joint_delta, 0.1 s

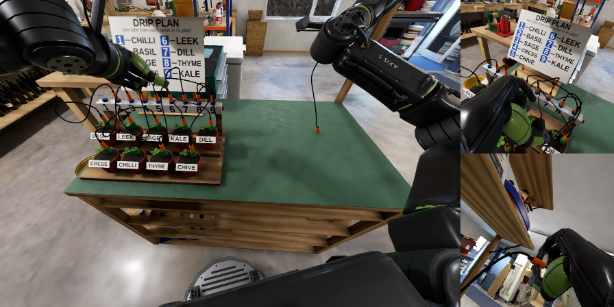R joints 96 58 -74 99 -19 -99 67, 543 -499 454, 42 -86 -29, 8 -28 96, 1, tips 18 35 106, 19 57 107, 6 45 63, -10 43 56, -22 42 51. L joints 131 40 -107 113 72 -62 129, 530 70 323, 36 -60 -71, -85 -52 1, 20, tips 17 -23 106, 17 -71 108, 6 -44 74, -10 -40 66, -21 -40 59. Torso joints 375. Base. Camera 100 -18 493, 65 -14 -74, -21 -98 0

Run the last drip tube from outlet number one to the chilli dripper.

R536480521522511518458499t502515492i503487493m500500500r500499500l500500500 L486467516488507520488500t500500500i500499500m500500500r500500500l500500500 B500500500
